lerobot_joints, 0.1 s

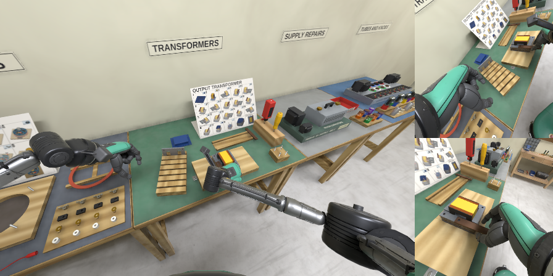R joints 38 22 -73 91 -3 -95 138, 484 -81 74, 40 14 -91, 41 -91 5, 15, tips 15 26 125, 15 68 126, 7 43 73, -10 40 66, -21 39 59. L joints -6 72 -4 129 62 -54 29, 397 244 229, -4 -17 -98, -97 26 -1, 26, tips 15 -18 125, 15 -75 126, 6 -43 74, -10 -40 66, -22 -39 60. Torso joints 403. Base. Head 0 42. Camera 88 0 649, 74 0 -68, 0 -100 0
{"right_j1.pos": 37.9, "right_j2.pos": 21.7, "right_j3.pos": -73.0, "right_j4.pos": 91.3, "right_j5.pos": -3.1, "right_j6.pos": -95.0, "right_j7.pos": 137.7, "right_grip.pos": 16, "right_thumb_x.pos": 15.5, "right_thumb_y.pos": 25.6, "right_thumb_z.pos": 124.6, "right_index_x.pos": 15.5, "right_index_y.pos": 68.2, "right_index_z.pos": 126.0, "right_middle_x.pos": 6.6, "right_middle_y.pos": 43.0, "right_middle_z.pos": 73.5, "right_ring_x.pos": -9.8, "right_ring_y.pos": 39.6, "right_ring_z.pos": 65.5, "right_little_x.pos": -21.5, "right_little_y.pos": 39.3, "right_little_z.pos": 59.4, "left_j1.pos": -6.4, "left_j2.pos": 72.5, "left_j3.pos": -4.3, "left_j4.pos": 128.8, "left_j5.pos": 61.6, "left_j6.pos": -54.2, "left_j7.pos": 28.7, "left_grip.pos": 27, "left_thumb_x.pos": 15.5, "left_thumb_y.pos": -18.3, "left_thumb_z.pos": 124.5, "left_index_x.pos": 15.2, "left_index_y.pos": -75.2, "left_index_z.pos": 125.7, "left_middle_x.pos": 6.0, "left_middle_y.pos": -43.2, "left_middle_z.pos": 74.0, "left_ring_x.pos": -9.7, "left_ring_y.pos": -40.0, "left_ring_z.pos": 65.7, "left_little_x.pos": -21.5, "left_little_y.pos": -38.8, "left_little_z.pos": 59.6, "t1.pos": 403.5, "forward.pos": 0.0, "left.pos": 0.0, "turn_left.pos": 0.0, "pan.pos": -0.1, "tilt.pos": 42.0}

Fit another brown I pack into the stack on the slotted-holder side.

{"right_j1.pos": 36.8, "right_j2.pos": 23.7, "right_j3.pos": -73.4, "right_j4.pos": 95.6, "right_j5.pos": -3.2, "right_j6.pos": -97.8, "right_j7.pos": 139.0, "right_grip.pos": 16, "right_thumb_x.pos": 15.6, "right_thumb_y.pos": 25.4, "right_thumb_z.pos": 124.7, "right_index_x.pos": 15.4, "right_index_y.pos": 67.9, "right_index_z.pos": 126.0, "right_middle_x.pos": 6.6, "right_middle_y.pos": 43.1, "right_middle_z.pos": 73.7, "right_ring_x.pos": -9.8, "right_ring_y.pos": 40.4, "right_ring_z.pos": 65.8, "right_little_x.pos": -21.4, "right_little_y.pos": 39.5, "right_little_z.pos": 59.4, "left_j1.pos": -6.5, "left_j2.pos": 72.4, "left_j3.pos": -4.3, "left_j4.pos": 128.8, "left_j5.pos": 61.5, "left_j6.pos": -54.1, "left_j7.pos": 28.7, "left_grip.pos": 27, "left_thumb_x.pos": 15.4, "left_thumb_y.pos": -18.5, "left_thumb_z.pos": 124.5, "left_index_x.pos": 15.1, "left_index_y.pos": -74.9, "left_index_z.pos": 125.7, "left_middle_x.pos": 5.8, "left_middle_y.pos": -43.0, "left_middle_z.pos": 73.9, "left_ring_x.pos": -9.7, "left_ring_y.pos": -40.0, "left_ring_z.pos": 65.7, "left_little_x.pos": -21.4, "left_little_y.pos": -38.8, "left_little_z.pos": 59.6, "t1.pos": 404.1, "forward.pos": 0.0, "left.pos": 0.0, "turn_left.pos": 0.0, "pan.pos": -0.2, "tilt.pos": 42.0}
